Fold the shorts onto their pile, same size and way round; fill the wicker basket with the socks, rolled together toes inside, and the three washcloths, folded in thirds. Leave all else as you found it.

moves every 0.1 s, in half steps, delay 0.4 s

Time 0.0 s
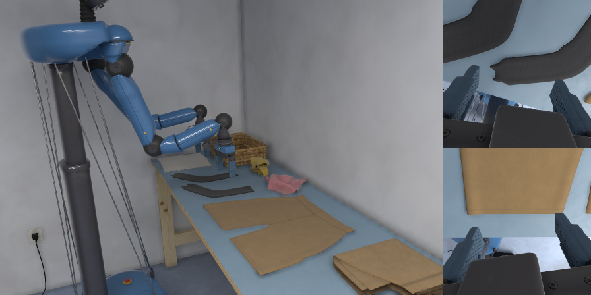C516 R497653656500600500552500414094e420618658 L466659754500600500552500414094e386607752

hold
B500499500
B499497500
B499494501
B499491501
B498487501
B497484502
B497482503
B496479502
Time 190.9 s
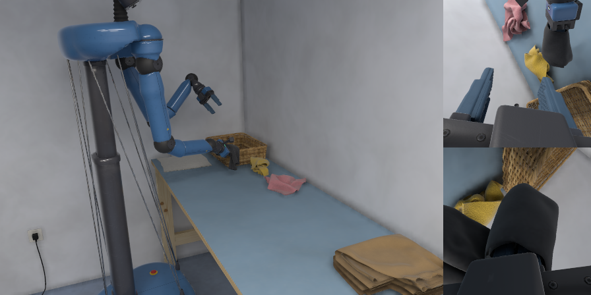C516 R506666788550538578451439562008e427622683 L487606796560569460442572539060e400617788

R501500498488494486500
hold
R500498500
hold
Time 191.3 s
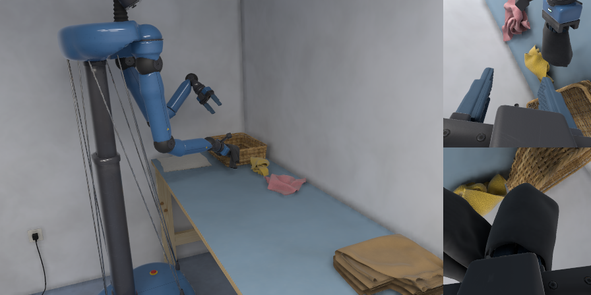C516 R506666788553541574438460567008e427622684 L487606796560569460442572539060e400617788

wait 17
R491498499493498491500 L499516502497502505504
R485498498487494483500 L499534502497504510507
R483498497484492479500 L499538502497504510500
R483498497486490480500 L499538502497504510511
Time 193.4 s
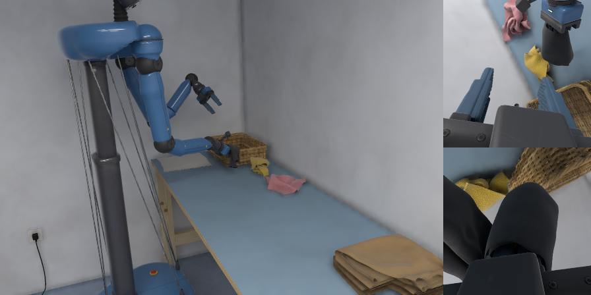C516 R506666787554542573434467567008e427622684 L487606796560569460442572539060e400617788

R482498499486490480500 L500538504496504511500
R482496499484492479500 L500538504497504512503
R483496497484492479500 L498538503498504511500
R483498497487490478500 L499538502497504510503
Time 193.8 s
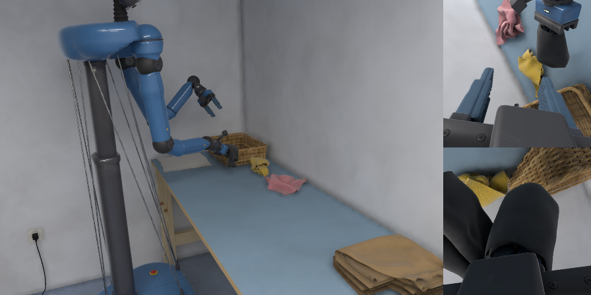C516 R504666787555542572429479567008e425622682 L487612797555572457439570539064e399617788

R483498497487490478500 L499538502496504511500
R482496499486492480500 L498538503497504512504
R482496499486492480500 L498538503498504511500
R482498499486490480500 L498538503497504510503
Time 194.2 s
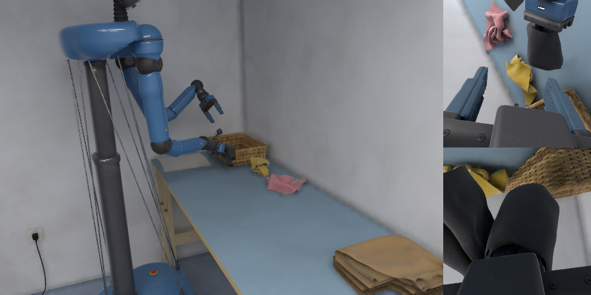C516 R500665787557542571422498563008e424622680 L487621797547575454435565539074e400616789

R483496497487490478500 L499538502497504510500
R483496497487492478500 L499536502497504510504
R482496499487492478500 L498536503497502512500
R482496499486490480500 L498538503497502512503
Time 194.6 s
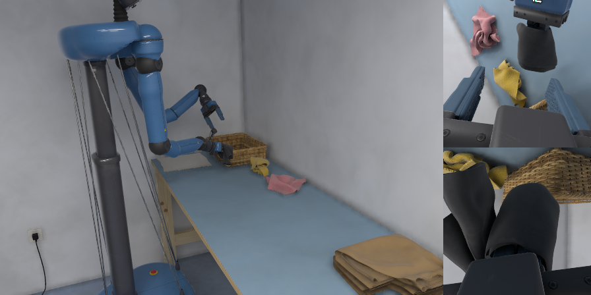C516 R496665786558540571420517557008e422622678 L487629798539577450431561540081e401616789

R483498497486490480500 L500538504497504510500
R482498499487492478500 L500536504497504510503
R484496500487492478500 L498536503497504510500
R485496498489492479500 L499534502497504510500
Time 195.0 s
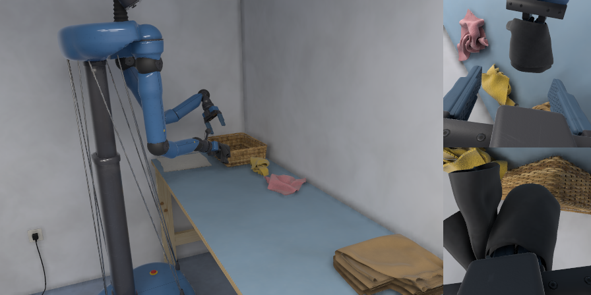C516 R493664786560538571420535549008e421622676 L487638799532579447427556540088e403615790

R489496498494494487500 L499522502499502506500
hold
R500500500498500499500
hold
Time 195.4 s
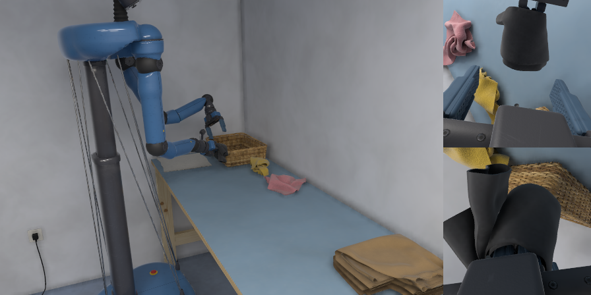C516 R489664786561536571424552539008e420622674 L486646799524579444424551541094e405614792

hold
hold
hold
hold
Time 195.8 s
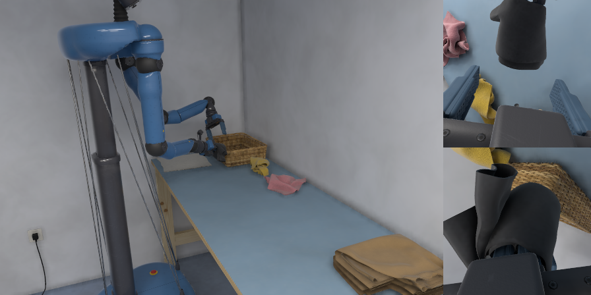C516 R488663785561534571426557536008e419622673 L486649800521580443423549541094e406613792

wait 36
L504518481
L505538464
L504544458502502501500
L505540461
L504536465
L505532473
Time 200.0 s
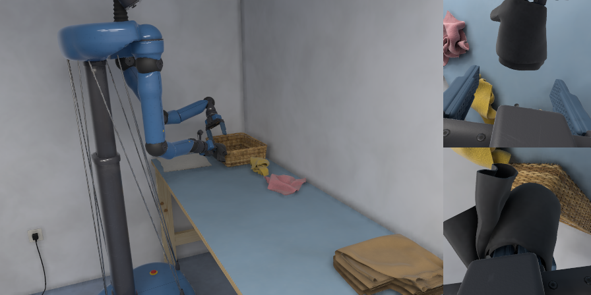C516 R488663785561535571426557536008e419622674 L487650798521580443423549541094e406614791

L504526477
L503524479
L503522479
L502520480
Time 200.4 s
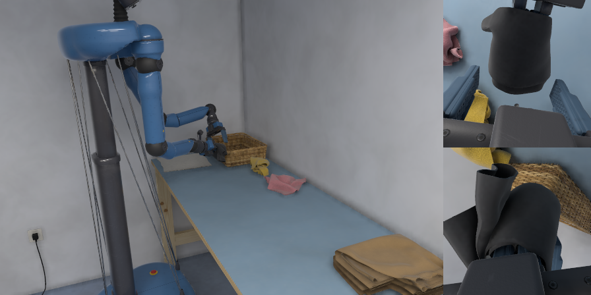C516 R488663785561535571426557536008e419622674 L488660790520580444423549542094e404615787

L500518484
L503514488
L502508492
hold
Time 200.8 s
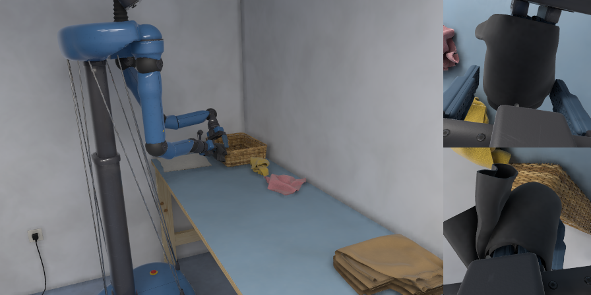C516 R488663785561535571426557536008e419622674 L489665785520580444423549542094e404616786

hold
hold
hold
L500498500500500500497
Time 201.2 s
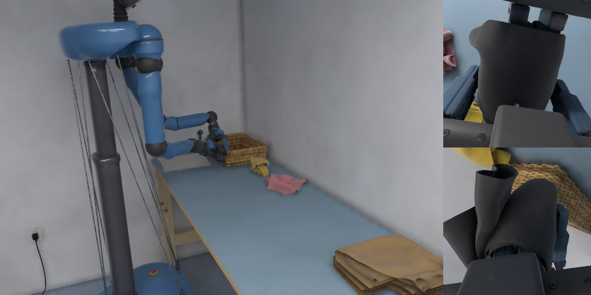C516 R488663785561535571426557536008e419622674 L489669782520580444423549542094e403616785

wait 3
L500500500500500500497
hold
L498500499500500500497
hold
L500500500500500500497
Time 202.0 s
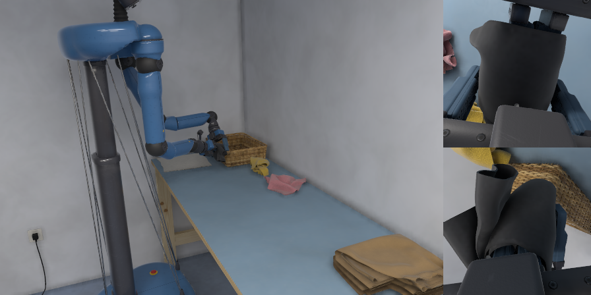C516 R488663785561535571426557536008e419622674 L489668782520580444423549542091e404616785

hold
L500498500500500500497
hold
L500500500500500500497
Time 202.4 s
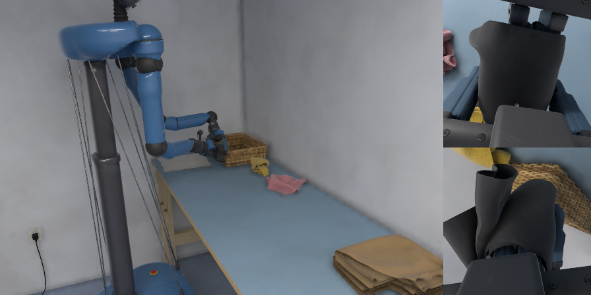C516 R488663785561535571426557536008e419622674 L489669782520580444423549542085e403616785

hold
L500500500500500500497
hold
L498498499500500500497
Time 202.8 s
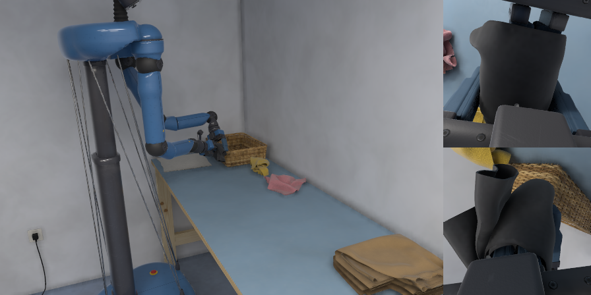C516 R488663785561535571426557536008e419622674 L489668782520580444423549542079e404616785

hold
L500500500500500500497
hold
L500500500500500500497
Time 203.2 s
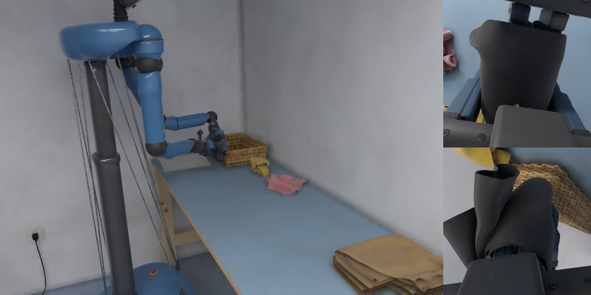C516 R488663785561535571426557536008e419622674 L489669782520580444423549542073e404616785

hold
L498498499500500500497
hold
L499500502500500500497
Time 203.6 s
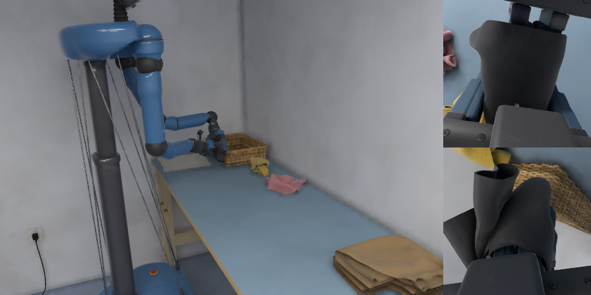C516 R488663785561535571426557536008e419622674 L489669782520580444423549542067e404616785

hold
L500500500500500500497
hold
L500500500500500500497
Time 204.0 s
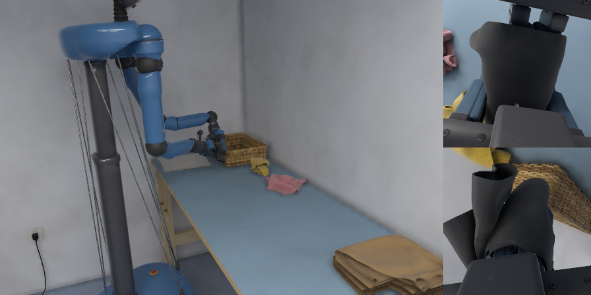C516 R488663785561535571426557536008e419622674 L489668782520580444423549542061e403616785

hold
L497500501500500500497
hold
L498500499500500500497
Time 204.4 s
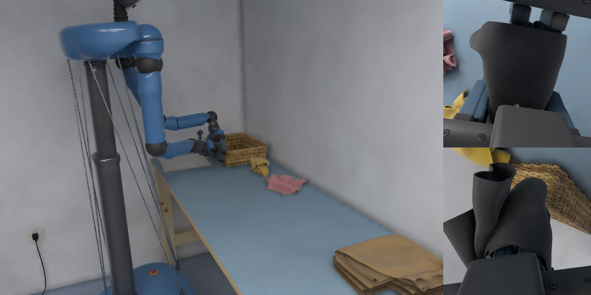C516 R488664785561535571426557535008e419622674 L489668782520580444423549542055e404616785

hold
hold
hold
hold
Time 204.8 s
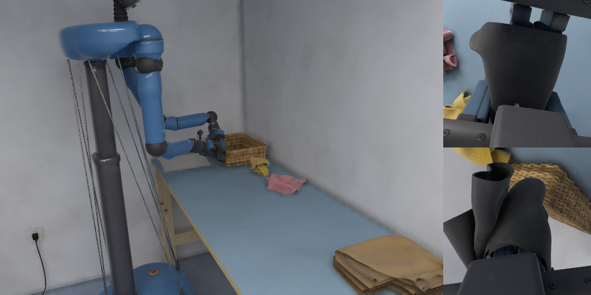C516 R488664786561535571426557536008e419622674 L489668782520580444423549542050e403616785

hold
R498496496 L499500502
R497494494
R495494492
R494494490501500498500
R493494489
R494492490501498498500 L499502502502500501497
R494492490
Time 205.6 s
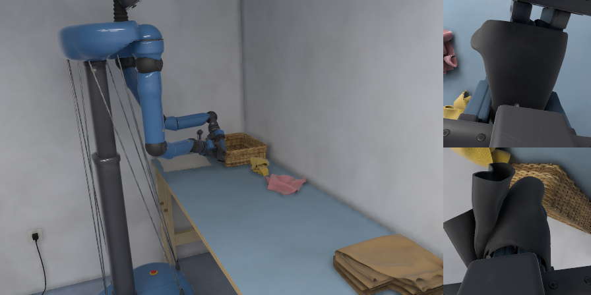C516 R487663785561535571426557535008e419622673 L489668782520580443423549542050e403616785

R495494492
R498496496
hold
R501498498 L500500500500500500497
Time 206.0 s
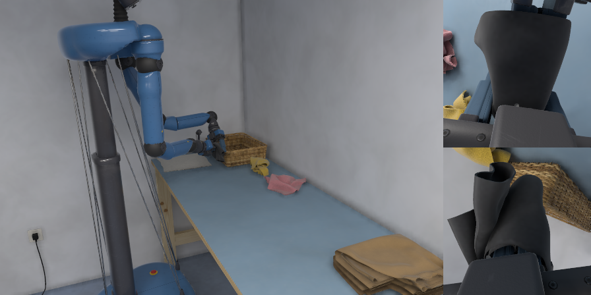C516 R486662783560534572426557535008e418622671 L489668782520580444423549542049e403616785

hold
L497500501500500500497
hold
L497500501500500500497
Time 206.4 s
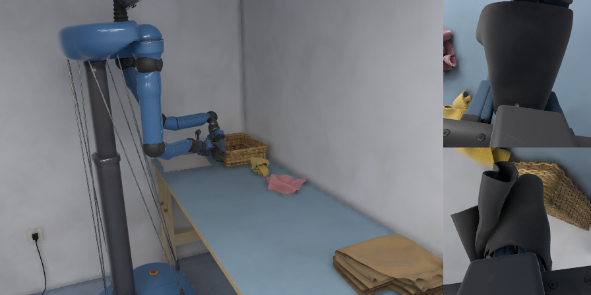C516 R485662782560534572426557535008e418622669 L489668782520580444423548542047e404616785

hold
L497502501500502500497
hold
hold
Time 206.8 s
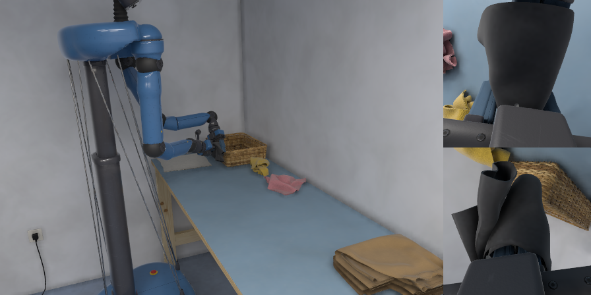C516 R485662782560534572426557535008e417622669 L489668782520580444423549542042e404616785

hold
hold
hold
hold
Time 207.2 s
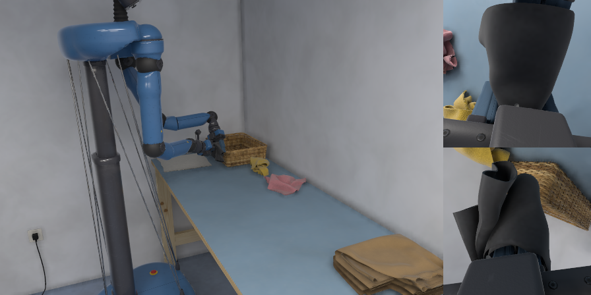C516 R485662782560534572426557535008e417622669 L489668782520580443423549542038e404616785

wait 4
L497500501500500500490
L497500501500500500490
L497502501502500501490
hold
L496502500500502500490
L494502499500502500490
L493502500500500500490
L494502499499502502490
L494502499499502502490
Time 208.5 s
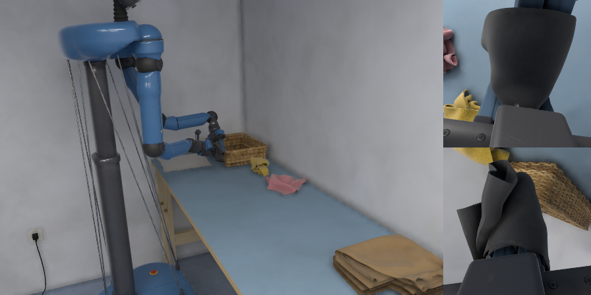C516 R485662782560534572425557535008e417622669 L490668782521580444423549542030e404616785

L494500499500502500490
hold
L494502499500502500491
L495502497500502500491
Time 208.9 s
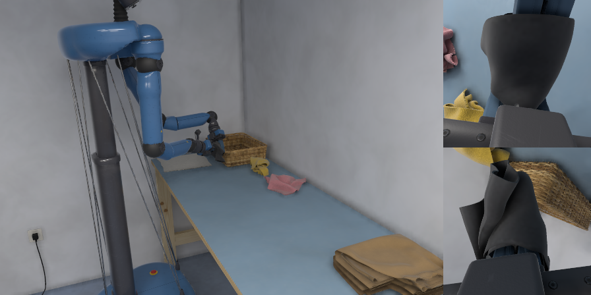C516 R485662782560534572426557535008e417622669 L490668782521580444423549541023e404616785

L495502497500502500492
L495500497500502500492
L494500499500502500492
hold
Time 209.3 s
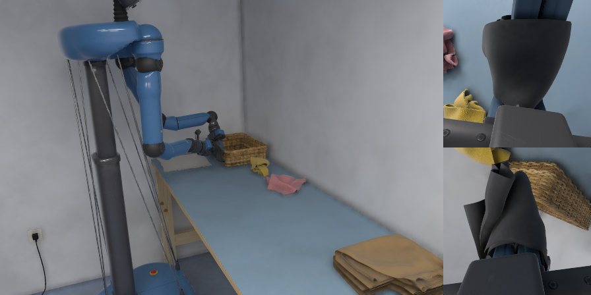C516 R485662782560534572426557535008e417622669 L490668782521580444423549541016e404616785

hold
hold
hold
L495502497
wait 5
R503498502501500498510
R503498502501500498505
hold
hold
hold
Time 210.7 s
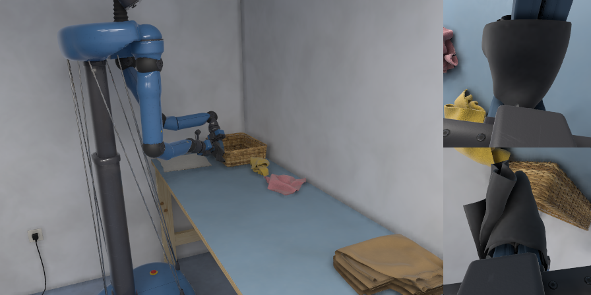C516 R485662782560534572426557535008e417622669 L490668782521580444424549542016e404616785

R504496500
R504496498
R500494496
R499494495
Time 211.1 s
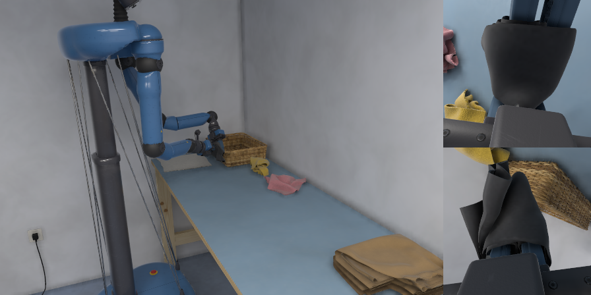C516 R484662782560534573426557535012e417622669 L490668782521580444424549542016e404616785

R499494495
R498494492
R496492491 L497502501502500501500
R494492490501500498500
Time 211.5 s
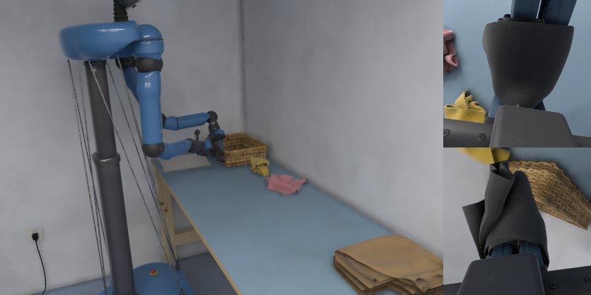C516 R484661781560534573426557535012e417622668 L490668782521580444424549542016e404616785

R493492489
R492492486
R489492484503500499500 L499500502
R489494487 L499500502500500500500
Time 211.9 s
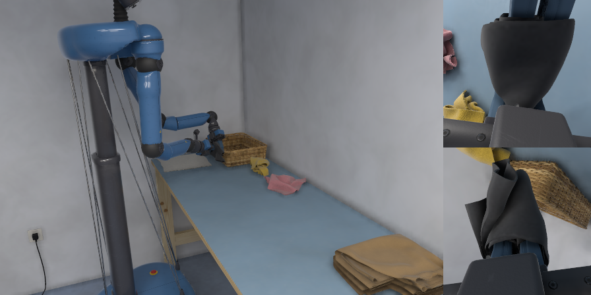C516 R483661780560534573426557535012e416622667 L489668782520580444423549542015e403616785

hold
hold
hold
hold
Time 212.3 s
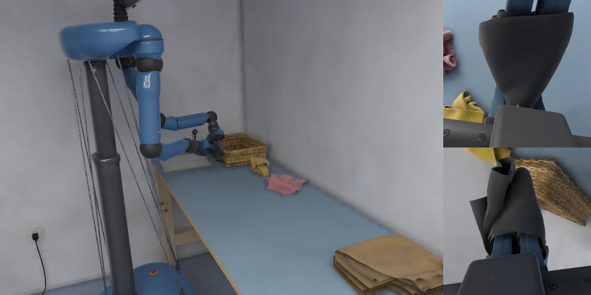C516 R481659777560532573426557535013e415622663 L489669782520580444423549542015e403616784

R494496494500498500500
R489492487
R487490483
R485490482
R485492482501498498500
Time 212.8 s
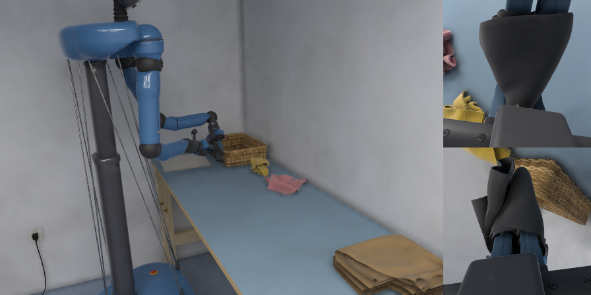C516 R481659777560532573426557535013e415621663 L489669782520580444423549542015e403616785

R485492482
R482492480501498503500
R480492479501498505500
R478492475504500509500
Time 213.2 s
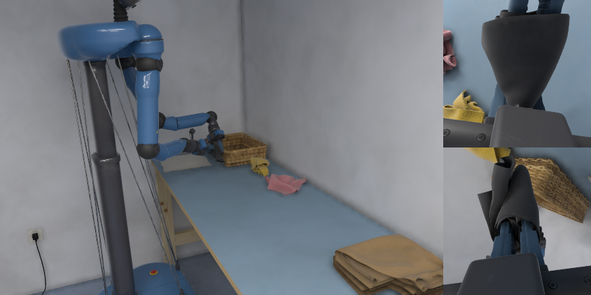C516 R478657773559532574426558534013e413621658 L489668782520580444423549542015e403616785

R477492472505502512500
R476492470505502515500
R476492470505502515500
R485496482504500509500
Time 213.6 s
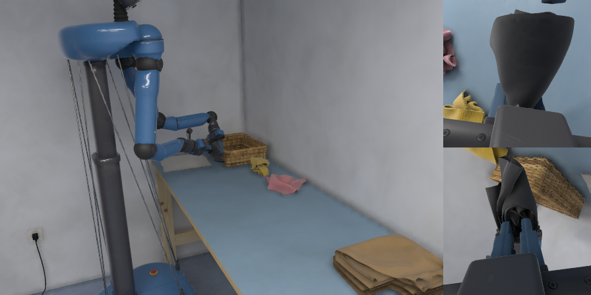C516 R474656769557533575424555534013e411619653 L489669782520580444423549542015e403616785

hold
hold
hold
hold
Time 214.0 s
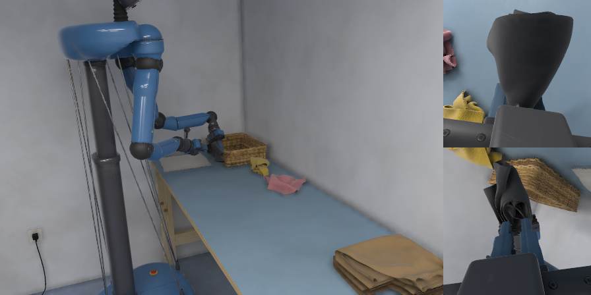C516 R468654762555536576419546537013e409617645 L489668782520580444423549542015e403616785

hold
hold
hold
hold
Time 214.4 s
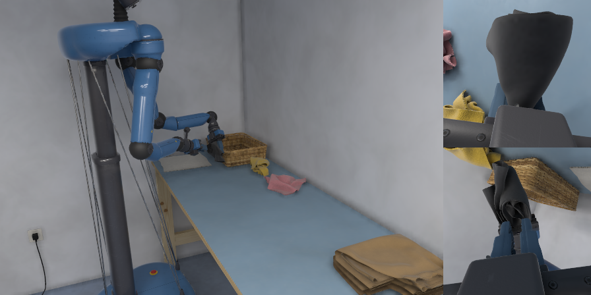C516 R468654762554536576419545537013e408616645 L489669782520580444423549542015e403616785

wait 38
R495496488503506511500 L501494505505492503500
R491492476506514522504 L503486511509484505500
R490492473507516527500 L503484511511480504500
R490492473508514526506 L503484511511478504500
